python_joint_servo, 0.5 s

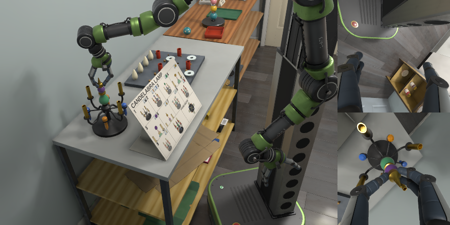R joints 3 50 35 -8 -109 -19, 721 -254 1038, 25 7 -97, 93 26 26, 17, tips 0 -18 144, 12 16 146, -12 16 146. L joints 1 -26 71 -1 -109 -1, 20 222 752, -39 0 -92, -92 0 39, 126, tips 0 75 145, 12 -74 147, -12 -74 147. Torso joints 809. Base. Camera 559 1006 1810, -9 -78 -62, -98 17 -7
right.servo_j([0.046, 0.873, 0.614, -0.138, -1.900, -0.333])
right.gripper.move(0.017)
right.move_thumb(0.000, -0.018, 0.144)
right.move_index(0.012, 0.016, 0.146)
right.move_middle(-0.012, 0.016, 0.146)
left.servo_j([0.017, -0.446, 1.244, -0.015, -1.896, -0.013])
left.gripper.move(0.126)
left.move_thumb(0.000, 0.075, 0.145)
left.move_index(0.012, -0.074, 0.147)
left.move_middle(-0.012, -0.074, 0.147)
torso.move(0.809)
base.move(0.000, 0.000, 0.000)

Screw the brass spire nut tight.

right.servo_j([0.060, 0.857, 0.650, 0.280, -1.848, 0.686])
right.gripper.move(0.002)
right.move_thumb(0.000, 0.011, 0.130)
right.move_index(0.012, -0.006, 0.136)
right.move_middle(-0.012, -0.007, 0.135)
left.servo_j([0.018, -0.446, 1.243, -0.015, -1.895, -0.013])
